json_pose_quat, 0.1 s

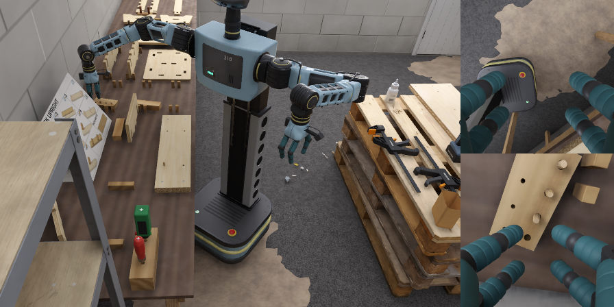R 269 -663 74, 0 1 -100, 64 77 1, 24, tips 19 -20 131, 19 20 131, -19 20 131, -19 -20 131. L 289 434 281, 0 0 -100, 99 -14 0, 54, tips 19 35 131, 19 -35 131, -19 -35 131, -19 35 131. Base. Camera 1244 798 1105, -64 -42 -65, -58 82 5
{"right": {"position": [0.269, -0.663, 0.074], "rotation": [0.001, -0.343, -0.939, -0.003], "gripper": 0.024, "thumb": [0.019, -0.020, 0.131], "index": [0.019, 0.020, 0.131], "middle": [-0.019, 0.020, 0.131], "ring": [-0.019, -0.020, 0.131]}, "left": {"position": [0.289, 0.434, 0.281], "rotation": [0.001, 0.755, 0.656, 0.001], "gripper": 0.054, "thumb": [0.019, 0.035, 0.131], "index": [0.019, -0.035, 0.131], "middle": [-0.019, -0.035, 0.131], "ring": [-0.019, 0.035, 0.131]}, "base": [0.000, 0.000, 0.000]}

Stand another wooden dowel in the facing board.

{"right": {"position": [0.269, -0.662, 0.069], "rotation": [-0.002, -0.343, -0.939, -0.002], "thumb": [0.019, -0.019, 0.132]}, "left": {"gripper": 0.055, "thumb": [0.019, 0.035, 0.132], "middle": [-0.019, -0.036, 0.132], "ring": [-0.019, 0.036, 0.131]}}
